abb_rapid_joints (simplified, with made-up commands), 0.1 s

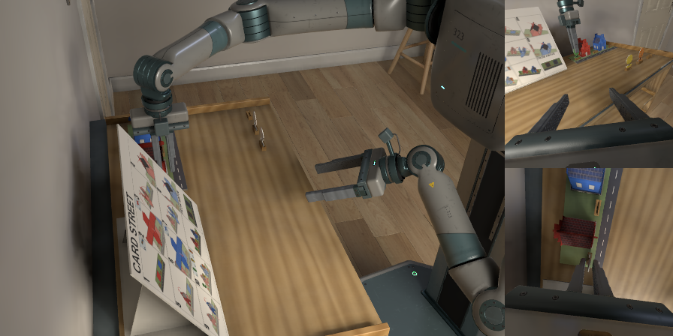R joints 78 37 -80 71 80 -89 -47, 726 -316 73, 0 0 -100, -99 16 0, 18. L joints 23 18 -79 137 -20 -76 -133, 410 -117 69, 69 -59 -42, -64 -76 0, 100. Torso joints 742. Base. Camera 957 751 908, -31 -72 -62, -92 40 0
T_ROB_R: MoveAbsJ [77.6,37.1,-79.9,71.2,79.8,-89.2,-47.3], v10, fine, tool0;
T_ROB_R: g_MoveTo 17.8;
T_ROB_L: MoveAbsJ [22.8,17.8,-79.2,137.1,-19.7,-76.0,-133.2], v10, fine, tool0;
T_ROB_L: g_MoveTo 99.5;
Set_torso [742.3];
Set_base [0.0,0.0,0.0];

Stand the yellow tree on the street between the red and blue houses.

T_ROB_R: MoveAbsJ [78.0,37.3,-79.8,71.6,80.0,-89.7,-47.1], v20, fine, tool0;
Set_base [0.0,-0.1,0.0];
